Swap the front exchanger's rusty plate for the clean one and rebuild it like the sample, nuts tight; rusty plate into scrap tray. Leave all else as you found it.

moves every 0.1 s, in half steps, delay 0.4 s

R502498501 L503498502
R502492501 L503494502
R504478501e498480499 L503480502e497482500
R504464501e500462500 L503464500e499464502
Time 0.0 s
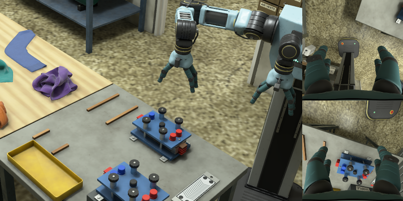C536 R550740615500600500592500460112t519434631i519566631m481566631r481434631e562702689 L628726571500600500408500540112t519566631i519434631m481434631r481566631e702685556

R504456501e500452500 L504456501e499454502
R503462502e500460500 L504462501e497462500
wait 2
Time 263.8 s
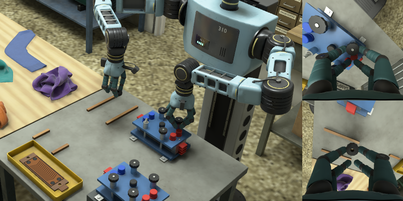C536 R491747604500600501465501406023t518480631i519519631m481511628r481489628e476693679 L551756574500600500599500490024t519520631i519480631m481489629r481510628e615691532

Ri503490497 L524500501500368500500t500506500i500494499m500490501r500510501
Rt500507498i503489497m500499500r500501500 L523498506500356500500m500489502r500511502
Ri503488496 L521498512500352500500t500501500i500498500m500490502r500510502e512500497
Rt500508498i503488496 L520500516500352500500
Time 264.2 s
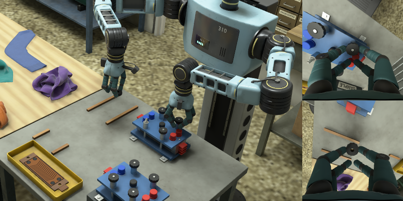C536 R491747604500600501465501406023t518480631i519519631m481510628r481490628e476693679 L551756574501600501599500484027t519521631i519478632m481489629r481511629e614691532

Rt500507498i503488496 L516500518498352499500i500501500m500496501r500504501
Ri503489496r500499500 L513500523500354500500
Rt500506498i503490497m500501500 L507498523500354500500i500501500
Ri503490497m500502500r500498500 L501498524500354500500r500501500
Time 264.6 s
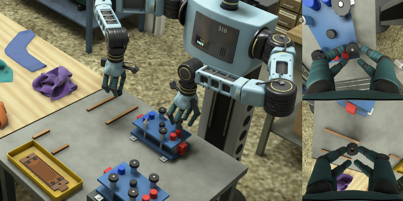C536 R491747604500600501465501406023t518480631i519519631m481510628r481490628e476693679 L555756575500600501576500564036t519526631i519474631m481478630r481522630e617692532

Ri503491497 L497500523500352500500e482506504
Ri503489497m500501500r500500501 L493500522500352500500
Rt500509497i503486495m500496499r500504499 L487500520500352500500
Rt500511497i503483494m500493498r500507498 L483498515500352500500
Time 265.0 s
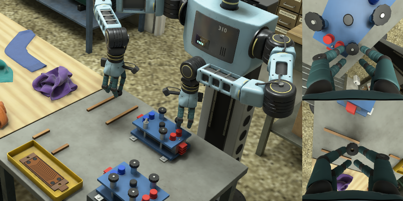C536 R491747604500600501465501406024t518480631i519519631m481510628r481489628e476692679 L556756578500600500498500600034t519525631i519474631m481476631r481524631e617693532

Ri503483494 L481500511500352500500
Rt501509497i503484494m500497499r500502499 L479498507500352500500
Rt501507498i503487496m500502501r500498501 L479500501500354500500
Rt500505499i503490497m500505502r500495502 L480500497500354500500
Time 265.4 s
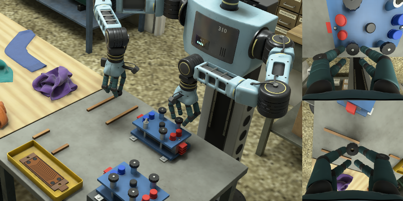C536 R491747604500600501465501406023t518480631i519519631m481510628r481490628e476693679 L554756582500600500421500561034t519525631i519475631m481476631r481525631e613695533

Rt500504499i503492498m500506502r500494502 L482500491500352500500e488504506
Rt500504499i503493498m500506502r500494502 L484500488500352500500
Rt500504499i502494498m500505501 L488498483499352502500
Ri502493498m500502501 L493498479499354502500
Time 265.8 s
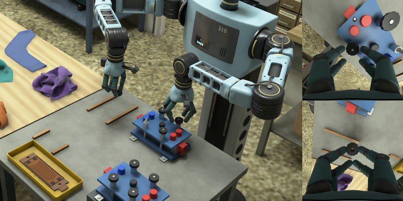C536 R491747604500600501465501406023t519480631i519519631m481508628r481492628e476693679 L550756583500600500403500476034t519525631i519475631m481476631r481525631e609697534

Rt500506498i502490497m500499499r500501499 L497498478500354500500
Rt500507498i502488496m500496498r500504498 L503500477500354500500
Ri502487496m500495498r500505498 L506500479500364500500t500495500i500505500m500505500r500495500
Rt500508497i502486495m500495498r500505498 L508500483500384500500
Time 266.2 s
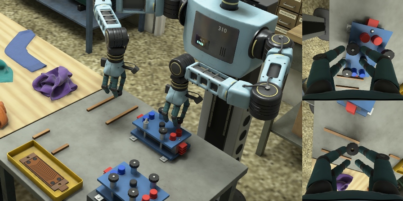C536 R491747604500600501465501406024t518480631i519520631m481514630r481486630e476693679 L547756580500600500458500409034t519525631i519475631m481476631r481525631e608698534

Ri502485495m500496499r500504499 L507500488500418500500t500495500i500505500m500505500
Ri502486495r500502499 L507500495500456500500t500499500i500502500m500502500r500499500
Ri502487495m500499500 Lt500490496i500517494m500516494r500484494
Rt500507498i502487495m500501500r500499500 Lt500480491i500531485m500529485r500471486
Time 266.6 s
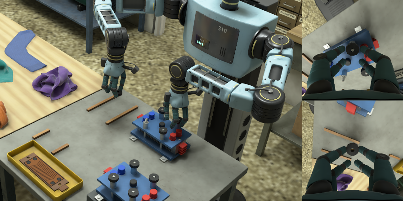C536 R491747604500600501465501406023t518480631i519520631m481511628r481489628e476693679 L547756576500600500541500409030t519523631i519477631m481477631r481523631e610700534

Ri502487495m500501500 Lt500477489i500535481m500532482r500468482
Rt500508498i502486495r500500501 Lt500481492i500531484m500518490r500482490
Rt500509498i502485495m500498500r500502500 L500498503500516500500t500483493i500528487m500512494r500488494
Ri502485495m500498499r500502499 L498498506500542500500t500484495i500526489m500510496r500490496
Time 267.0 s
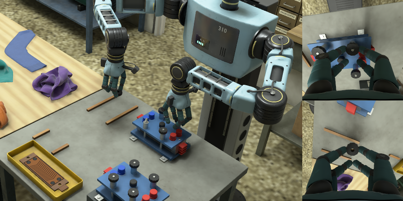C536 R491747604500600501465501406023t518480631i519519631m481508627r481492627e476693679 L548756575500600500564500423025t518520631i519479631m481483630r481518630e612702534

Rt500509497i502485495 L496498512500578500500t500485495i500524490m500508497r500492497
Rt500508498i503487496m500501500r500499500 L495498519500610500500t500486496i500523491m500507497r500492497e482486504
Rt500507498i503489496m500503501r500497501 L498498522500632500500t500488496i500521492m500505498r500494498
Ri503489497m500504502 L503498525500644500500t500489497i500518494m500503499r500497499
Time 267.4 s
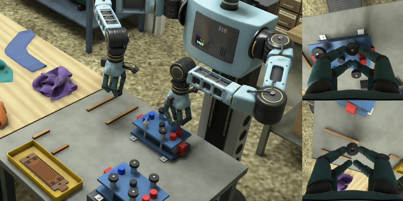C536 R491747604500600501465501406023t518480631i519519631m481508627r481492628e476693679 L548756575500600500560500420022t519518630i519480631m481495626r481506626e612702534

Rt500506498i503490497r500497501 L509498525500648500500t500491497i500515495m500501500r500499500
Ri503490497 L513498523500648500500t500493498i500513496m500498501r500502501
Ri503490497 L518498519500646500500t500494498i500510497m500496501r500504501
Ri503489496m500500499 L520498516500646500500t500495499i500508498m500495502r500505502
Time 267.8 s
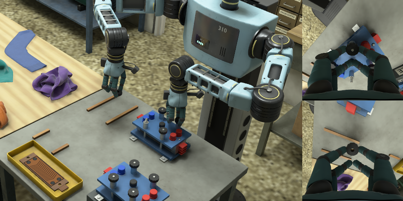C536 R491747604500600501465501406023t518480631i519519631m481509627r481491628e476692679 L547756578500600500498500400022t519519630i519480631m481494627r481506627e610700534

Rt500507498i503487496m500498499r500502500 L524500511500648500500
Rt500508498i503486496m500497499 L526500505500648500500t500494498i500510497m500499500r500501500
Rt500509497i503485495m500496499r500504499 L526500500500648500500t500493498e520484490
Ri503486495 L527500495500646500500e523480490
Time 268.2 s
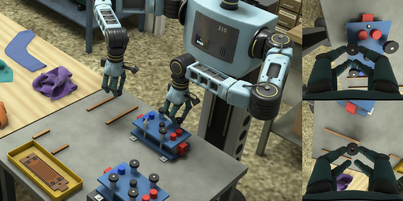C536 R491747604500600501465501406024t518480631i519520631m481511629r481489628e476692679 L549756582500600500421500439023t519520631i519480631m481492628r481509628e608698534

Rt500508498i503487496m500500499r500500499 L523498490500646500500m500501500e521484493
Rt500507498i503489496m500502500r500498500 L521498486500646500500i500511496m500502499r500499499e522492495
Rt500506498i503490496m500504501r500496501 L516500482500648500500t500492498i500512496r500498499e522494495
Ri503490497 L513500480500648500500e523488493
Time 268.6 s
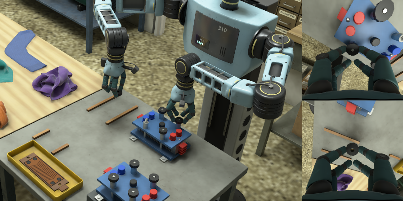C536 R491747604500600501465501406023t518480631i519519631m481508628r481492628e476692679 L553756583500600500403500524024t519520631i519480631m481490628r481511628e610697534

Rt500507498i503488496m500501501r500499501 L507498478500648500500
Rt500509498i503484495m500496499r500504499 L503498477500648500500
Rt500511496i503482493m500493497r500507497 L497498478500648500500
Rt500511497i503482494m500494498 L493500479500646500500t500493498i500511497m500499501r500501501
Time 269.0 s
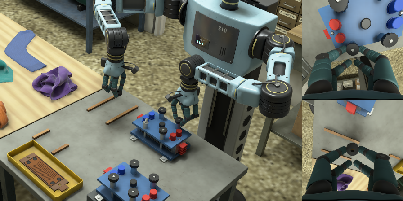C536 R491747604500600501465501406023t518480631i519519631m481509627r481491628e476693679 L556756581499600500447500585023t519520631i519480631m481491628r481510628e614694532

Rt500510497i503485494m500499499r500502499 L488500483500648500500i500510497
Rt500508498i503486496m500501501r500499501 L484500485500648500500t500494498m500498501r500502501
Rt500507498i503488496m500503501r500497501 L482500491500648500500i500509497e486488502
Ri503489496r500497501 L480500497499648502500m500498501r500502501
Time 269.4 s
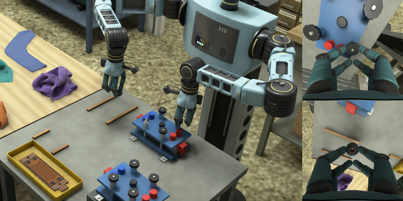C536 R491747604500600501465501406023t518480631i519519631m481507627r481493627e476693679 L556756576500600501544500590023t519520631i519480631m481491627r481509627e617693531

Rt500506498i503489496m500503501r500497501 L480498500499636502500
Ri503490497m500503501r500497501 L483498502499616502500i501510497m500499500r500501500
Ri503489497m500502501r500499501 L490498503500570500500t500497500i500505499m500501500r500499500
Rt500508498i503487496m500499500r500501500 L500498503500512500500t500499500i500499500
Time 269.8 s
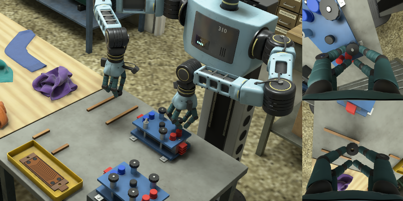C536 R491747604500600501465501406023t518480631i519519631m481508627r481492627e476693679 L553756574501600501594499533023t519519631i519480631m481490628r481510628e616692532

Rt500509498i503485495m500496499r500504499 L510498500500454500500t500502500i500498500m500498500r500502500
Rt500509497i503485494r500504498 L517500498500408500500t500504500i500496500m500495500r500505500
Ri503486495m500498499r500502499 L520500500500382500500t500506500i500495500m500490501r500510501
Rt500507498i503488496m500502500r500498500 L523500503500372500500m500489502r500510502
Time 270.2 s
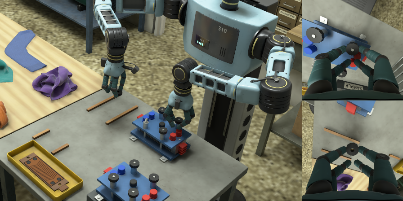C536 R491747604500600501465501406024t518480631i519519631m481511628r481489628e476693679 L550756574500600500593500464024t519520631i519480631m481489629r481511629e613691532

Rt500506498i503490497m500504501r500496501 L522498507500370500500t500501500i500499500m500491502r500509502e515502497
Ri503490497 L521500512500368500500m500494502e508500499
Ri503489497m500502501r500498501 L519500515500368500500m500496501r500504501
Rt500509497i503486495m500497499r500503499 L514500518500368500500
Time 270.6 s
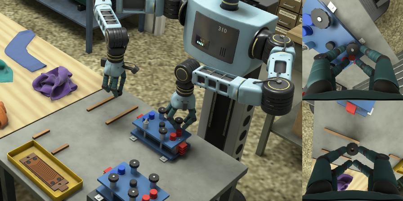C536 R491747604500600501465501406023t518480631i519519631m481508627r481492627e476693679 L552756574500600500599499515033t519525631i519475631m481484629r481517629e615691532

Rt500511497i503483494m500494498r500506498 L510498520500368500500
Ri503483494 L505498522500368500500
Rt500510497i503483494 L504500521500380500500t500494500i500506500m500505500r500495500
Rt500508498i503485495m500500499r500499500 L502500517500402500500
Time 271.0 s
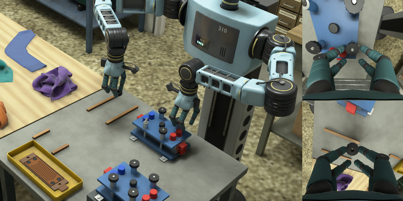C536 R491747604500600501465501406024t518480631i519519631m481511628r481489628e476693679 L555756575500600500566500575034t519525631i519475632m481477631r481523631e617692531

Rt500507498i503487496m500502501r500497501 Lt500494500i500506500m500505500r500495500
Rt500506499i503489497m500504502r500496502 L502500501500498500500t500497499i500506499m500505499r500495499
Rt500505499i503490497m500504502r500496502 L503500492500550500500t500490496i500516494m500514495r500486495
Ri503490497m500504501 L504500485500592500500t500485493i500524489m500522490r500478490e510490497
